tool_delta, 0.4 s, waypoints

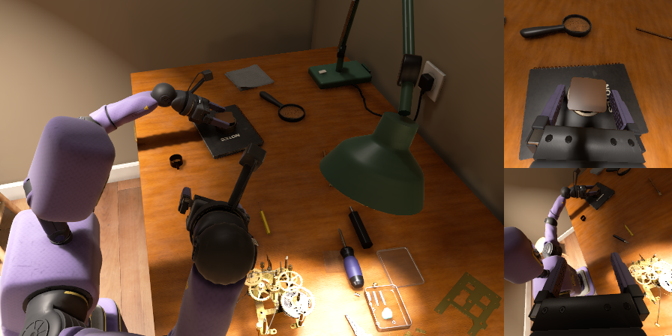R -61 441 407, -17 49 85, 92 39 -4, 68. L -88 681 960, 83 53 17, 20 0 -98, 68. Camera 1494, 0 68 74, 100 0 0

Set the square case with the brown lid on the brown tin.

R499503499497501501500 L504500492
